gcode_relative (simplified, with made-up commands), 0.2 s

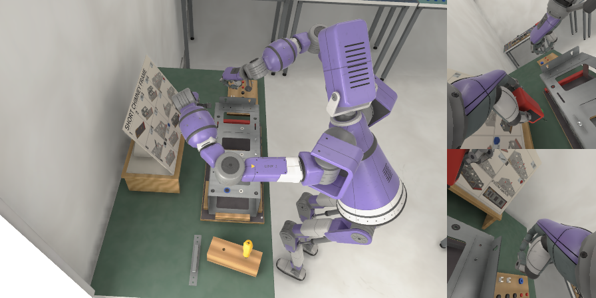R 614 -85 224, 19 -26 -95, 97 18 15, 0, tips 17 36 106, 19 55 108, 7 44 64, -10 42 58. L 627 159 249, 0 -11 -99, -58 81 -9, 36, tips 16 -20 124, 24 -71 125, 6 -71 125, -10 -43 55. Base. Camera 29 902 1211, 32 -53 -78, -83 -55 3

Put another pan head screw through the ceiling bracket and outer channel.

T1 G91 G1 X-6.0 Y39.2 Z-0.1 A0.6 B-0.2 C-1.5 S0.0
T2 G91 G1 X0.0 Y0.0 Z0.0 A0.0 B0.0 C0.0 S20.1
